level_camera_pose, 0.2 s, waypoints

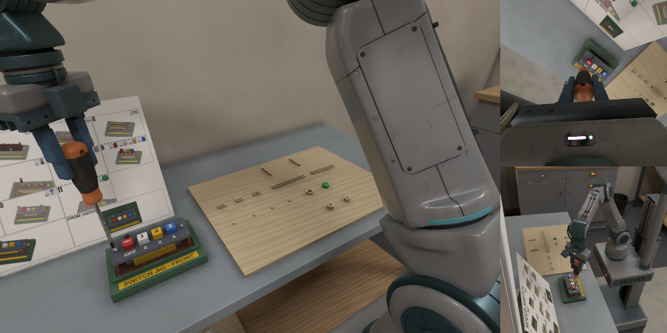R -262 180 341, 3 100 0, 34 -1 94, 31. Camera 1270, -2 49 87, 100 4 0
R435545335503600500534499594031

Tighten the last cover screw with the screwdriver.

R435545335503600501487499599022
